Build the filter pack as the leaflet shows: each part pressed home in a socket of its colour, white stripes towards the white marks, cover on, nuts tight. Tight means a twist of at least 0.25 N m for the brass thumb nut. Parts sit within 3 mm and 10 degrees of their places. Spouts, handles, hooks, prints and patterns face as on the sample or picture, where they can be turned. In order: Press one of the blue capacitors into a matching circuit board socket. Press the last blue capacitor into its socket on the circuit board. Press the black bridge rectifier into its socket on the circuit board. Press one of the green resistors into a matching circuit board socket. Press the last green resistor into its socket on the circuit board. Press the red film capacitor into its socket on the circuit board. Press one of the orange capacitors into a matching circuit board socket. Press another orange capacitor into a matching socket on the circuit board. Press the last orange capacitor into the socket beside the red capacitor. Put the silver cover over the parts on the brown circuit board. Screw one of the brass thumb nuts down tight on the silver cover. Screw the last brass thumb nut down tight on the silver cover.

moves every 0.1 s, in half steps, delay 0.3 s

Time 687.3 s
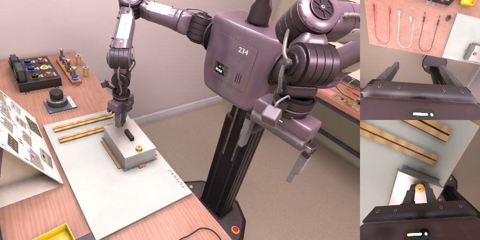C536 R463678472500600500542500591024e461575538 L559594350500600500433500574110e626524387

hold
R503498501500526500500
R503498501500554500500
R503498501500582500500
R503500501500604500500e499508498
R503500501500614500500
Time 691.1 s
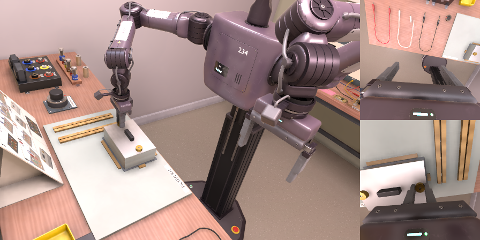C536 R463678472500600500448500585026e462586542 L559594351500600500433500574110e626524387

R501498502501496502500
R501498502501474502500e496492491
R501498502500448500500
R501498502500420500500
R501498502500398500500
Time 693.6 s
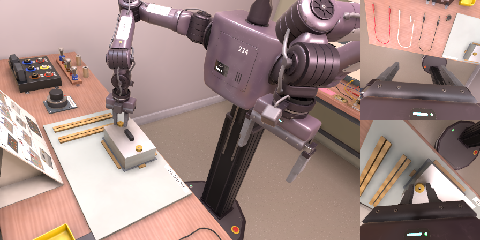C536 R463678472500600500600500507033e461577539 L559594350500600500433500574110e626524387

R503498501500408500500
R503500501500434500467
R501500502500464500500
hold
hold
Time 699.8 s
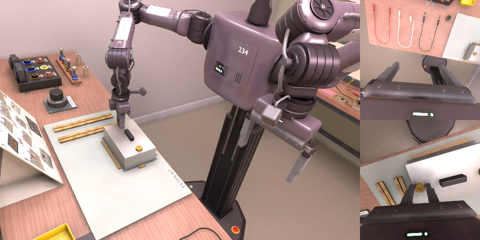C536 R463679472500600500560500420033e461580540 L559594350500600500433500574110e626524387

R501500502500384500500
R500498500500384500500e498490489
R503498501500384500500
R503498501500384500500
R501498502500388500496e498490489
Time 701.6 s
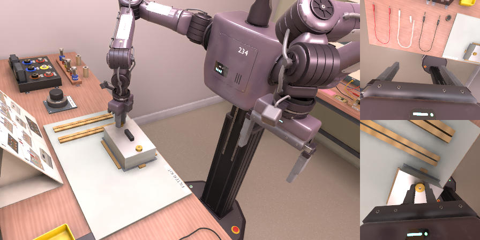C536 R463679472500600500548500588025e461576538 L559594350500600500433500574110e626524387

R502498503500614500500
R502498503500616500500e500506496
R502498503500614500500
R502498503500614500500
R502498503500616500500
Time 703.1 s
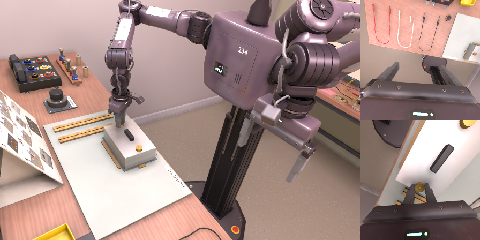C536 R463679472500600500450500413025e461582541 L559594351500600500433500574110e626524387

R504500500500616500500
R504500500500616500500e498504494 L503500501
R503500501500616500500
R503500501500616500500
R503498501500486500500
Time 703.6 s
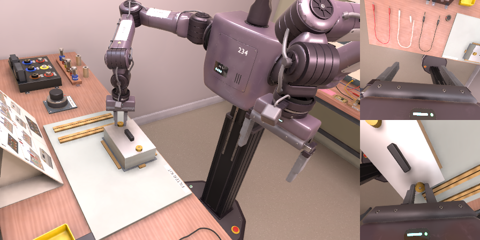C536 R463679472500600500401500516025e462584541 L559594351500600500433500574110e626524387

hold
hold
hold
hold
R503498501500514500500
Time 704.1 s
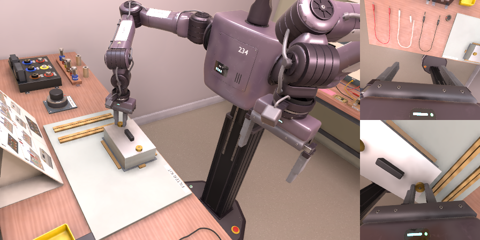C536 R463679472500600500402500521024e462585541 L559594351500600500433500574110e626524387

R503498501500526500500
R503498501500522500500
hold
hold
R503498501500514500500e498496497
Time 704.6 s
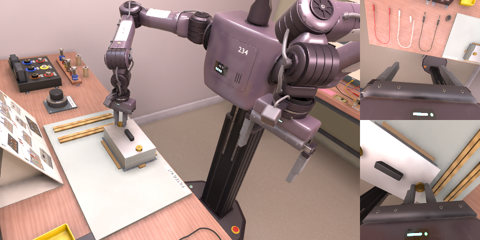C536 R463679472500600500405500532024e462585541 L559594351500600500433500574110e626524387

R503498501500524500500
R503498501500518500500
hold
hold
R503498501500504500512
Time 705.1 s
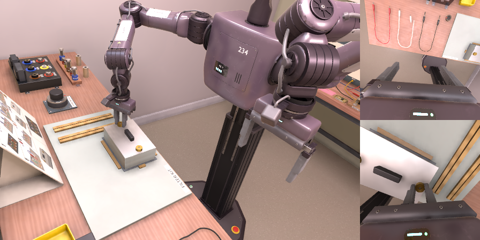C536 R463679472500600500409500542024e462585541 L559594350500600500433500574110e626524387

hold
hold
hold
hold
hold
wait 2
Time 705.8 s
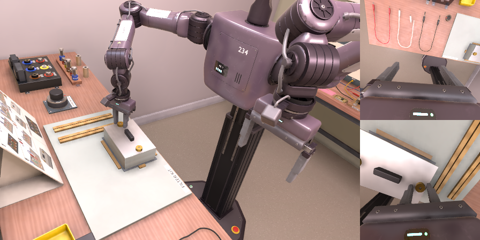C536 R463679472500600500410500543036e462585541 L559594350500600500433500574110e626524387

R501490502
R501478502
R503458501
R505442497498500501540e498472501
R516428488500498500540e496452491
R526420478500500500540e494442473
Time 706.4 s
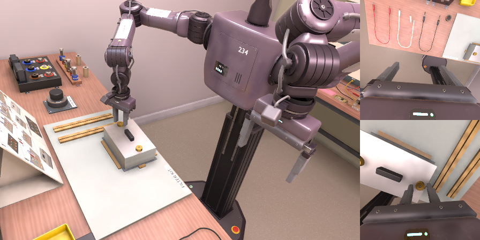C536 R463672472500600500410500543036e462583542 L559594350500600500433500574110e626524387

R532430472500500500540e495442470
R534444471500500500539e496446464
R526460478e498456468
R518472484e500466474
R512484492e501478483
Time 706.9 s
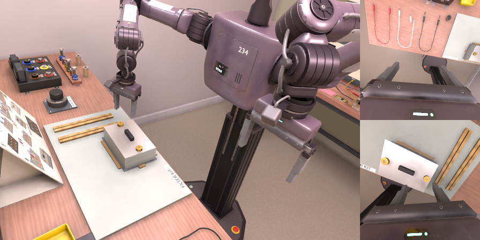C536 R470655466500600500410500543080e461569537 L559594350500600500433500574110e626524387

R508492497e501484487
hold
hold
hold
hold
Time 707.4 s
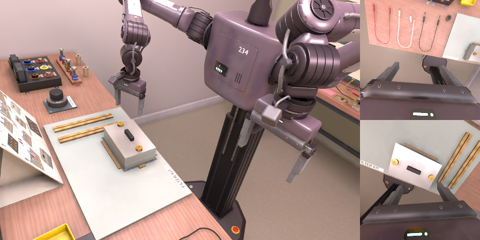C536 R472651464500600500410500543090e462563534 L559594350500600500433500574110e626524387

hold
hold
hold
hold
hold
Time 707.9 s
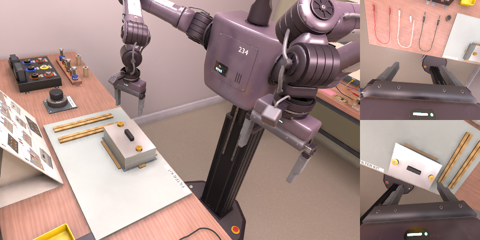C536 R472651463500600500410500543090e462563534 L559594350500600500433500574110e626524387

hold
hold
hold
hold
hold
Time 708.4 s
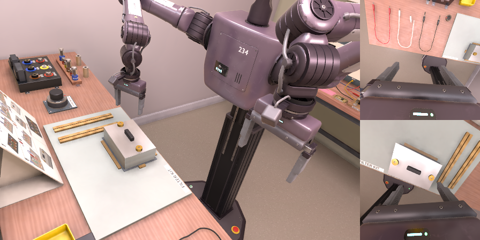C536 R472651463500600500410500543090e462563534 L559594350500600500433500574110e626524387

done
